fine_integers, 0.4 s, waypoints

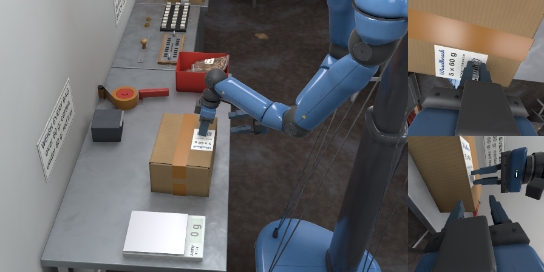R 387 -109 968, 98 1 -17, 17 0 98, 60. L 494 -73 959, 17 -1 -99, -7 -100 0, 18. Base. Camera 482 1332 2112, 0 -77 -64, -100 -2 2
38695,-10885,96838,13343,13444,11301,5965,49427,-7341,95928,31248,-1037,2652,1819,0,0,0

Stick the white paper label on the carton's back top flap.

38775,-10915,96813,13352,13448,11302,5965,49531,-5904,99531,31259,-1054,2636,5819,26,-4,-1
